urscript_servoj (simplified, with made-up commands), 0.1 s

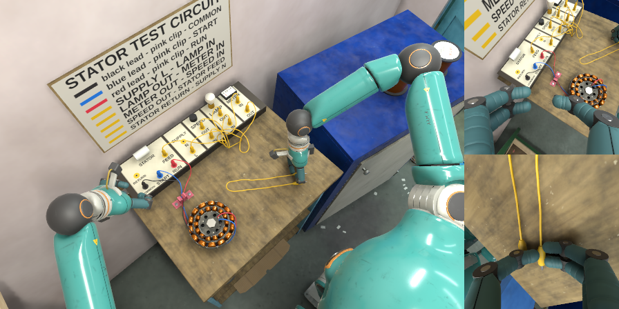R joints 139 72 -121 118 -60 61 -85, 406 -184 3, -21 9 -97, 75 -63 -22, 5, tips 0 -12 129, 12 10 130, -12 11 131. L joints 115 71 -61 73 -68 84 -125, 637 214 216, 23 -46 -86, -92 -39 -4, 29, tips 0 24 130, 12 -23 131, -12 -22 131. Torso joints 386. Base. Camera 253 241 942, 34 -32 -88, -73 -68 -3
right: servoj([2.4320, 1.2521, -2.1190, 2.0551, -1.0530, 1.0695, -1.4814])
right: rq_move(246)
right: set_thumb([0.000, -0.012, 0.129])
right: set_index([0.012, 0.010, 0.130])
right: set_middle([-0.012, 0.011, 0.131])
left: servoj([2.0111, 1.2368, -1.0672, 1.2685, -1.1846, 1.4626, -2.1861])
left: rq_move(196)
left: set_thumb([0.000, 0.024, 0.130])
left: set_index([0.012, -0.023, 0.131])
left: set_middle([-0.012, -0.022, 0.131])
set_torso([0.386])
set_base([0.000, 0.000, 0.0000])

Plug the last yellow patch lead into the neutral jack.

right: servoj([2.4336, 1.2532, -2.1180, 2.0554, -1.0519, 1.0717, -1.4816])
right: rq_move(255)
right: set_thumb([0.000, 0.005, 0.118])
right: set_index([0.012, -0.003, 0.123])
right: set_middle([-0.012, -0.003, 0.122])
left: rq_move(195)
left: set_thumb([0.000, 0.023, 0.130])
